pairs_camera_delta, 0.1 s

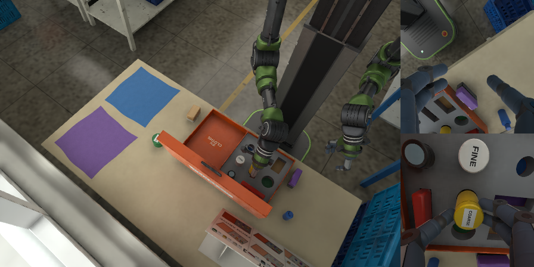R 230 143 1149, -1 42 91, 43 -82 38, 30, tips 0 -23 145, 12 24 146, -12 23 146. L 534 101 1095, -1 46 89, 22 87 -44, 55, tips 0 37 146, 12 -35 146, -12 -35 147. Base. Camera 1964, 1 -46 -89

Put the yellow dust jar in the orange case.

R: position x=+0 y=+2 z=+3 grip=-15 thumb thumb_x=+0 thumb_y=+10 thumb_z=-3 index index_x=+0 index_y=-12 index_z=-4 middle middle_x=+0 middle_y=-10 middle_z=-3 | L: position x=+0 y=+0 z=+0 rotation rx=-0.1 ry=+0.0 rz=+0.0 grip=+1 thumb thumb_x=+0 thumb_y=+0 thumb_z=+0 index index_x=+0 index_y=+0 index_z=+0 middle middle_x=+0 middle_y=+0 middle_z=+0 | base forward=+0 left=+0 turn_left=+0.0
